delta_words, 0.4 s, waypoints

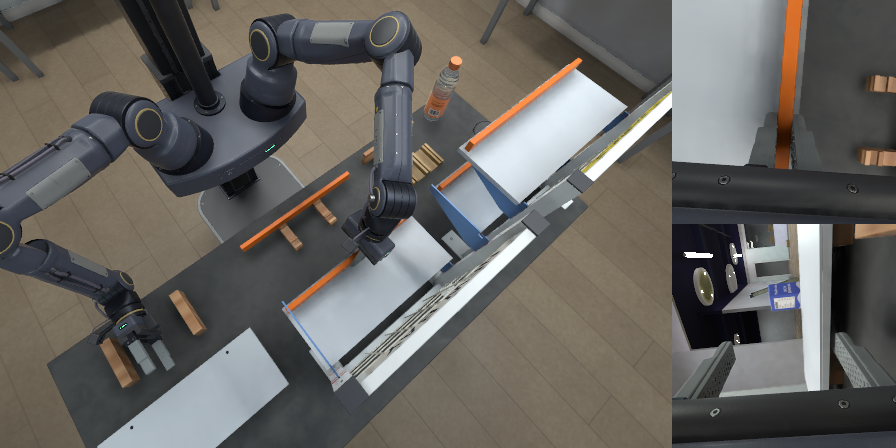R -373 827 -24, 63 4 -77, -3 100 4, 94. L 68 755 213, -26 94 -24, -63 2 77, 12. Base. Camera 912, 3 93 37, 100 -4 0

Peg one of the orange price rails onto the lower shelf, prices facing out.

R right 0 L left 1 down 1 away 2 tipaway 0 close 12 B500500500
